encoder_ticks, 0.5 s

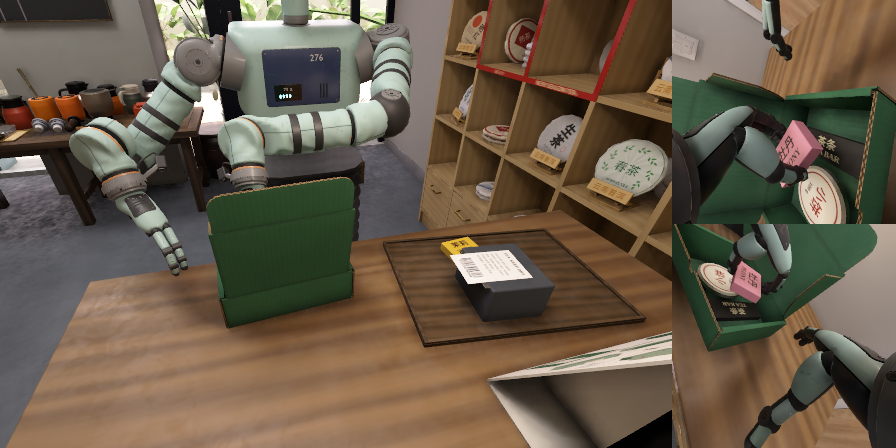R joints 15 43 5 115 88 -103 24, 447 -319 960, 0 0 -100, 87 50 0, 81, tips 13 -31 88, 18 111 89, 3 111 91. L joints 82 -1 -72 73 66 -105 91, 472 -155 956, 12 30 -95, -91 41 1, 42, tips 11 -7 104, 17 -62 105, 3 -62 105. Torso joints 294. Base. Camera 980 -140 1336, -81 20 -55, 24 97 0
2223,2541,2109,3360,3051,882,2317,81,13,-31,88,18,111,89,3,111,91,2982,2041,1224,2874,2796,852,3087,42,11,-7,104,17,-62,105,3,-62,105,294,0,0,2048

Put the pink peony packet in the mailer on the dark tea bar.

2223,2541,2110,3361,3052,882,2317,81,13,-31,88,19,111,89,3,111,91,3009,2003,1074,2772,2774,1035,3085,28,13,-25,102,17,-51,102,3,-55,103,294,0,0,2048
